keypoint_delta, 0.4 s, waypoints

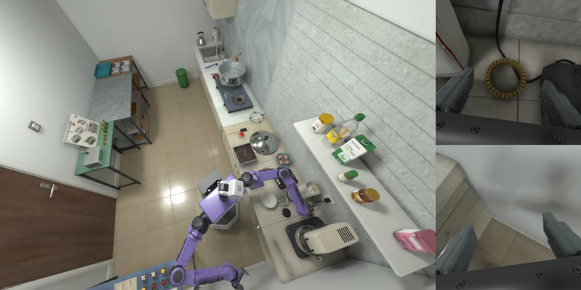R 135 1421 -335, 54 74 -40, -59 0 -81, 94. L 777 1456 159, 69 71 14, 20 0 -98, 94. Base. Camera 1553, -3 87 50, 100 4 0

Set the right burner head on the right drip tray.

R500500500 L539553502505500512490500509
